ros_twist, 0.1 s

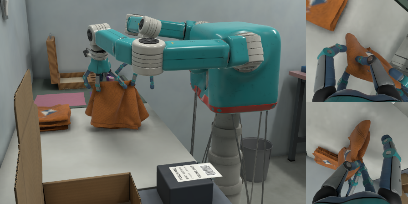R 388 13 193, 30 5 -95, 12 99 9, 0, tips 0 5 120, 75 0 122, 0 12 129, -75 0 122. L 517 30 176, 5 -29 -95, -15 -95 28, 4, tips 0 4 120, 40 0 123, 0 -14 123, -96 0 108. Base. Camera 443 1283 484, -10 -95 -28, -99 10 0

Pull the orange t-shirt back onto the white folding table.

right_twist: {linear: {x: -0.013, y: 0.074, z: -0.073}, angular: {x: 0.07, y: 0.08, z: 0.00}}
right_gripper: {position: 0.000}
right_thumb: {thumb_x: 0.000, thumb_y: 0.000, thumb_z: 0.000}
right_index: {index_x: 0.000, index_y: 0.000, index_z: 0.000}
right_middle: {middle_x: 0.000, middle_y: 0.000, middle_z: 0.000}
right_ring: {ring_x: 0.000, ring_y: 0.000, ring_z: 0.000}
left_twist: {linear: {x: -0.011, y: 0.072, z: -0.065}, angular: {x: 0.00, y: 0.00, z: 0.00}}
left_gripper: {position: 0.000}
left_thumb: {thumb_x: 0.000, thumb_y: 0.000, thumb_z: 0.000}
left_index: {index_x: 0.000, index_y: 0.000, index_z: 0.000}
left_middle: {middle_x: 0.000, middle_y: 0.000, middle_z: 0.000}
left_ring: {ring_x: 0.000, ring_y: 0.000, ring_z: 0.000}
cmd_vel: {linear: {x: 0.000, y: 0.000}, angular: {z: 0.00}}
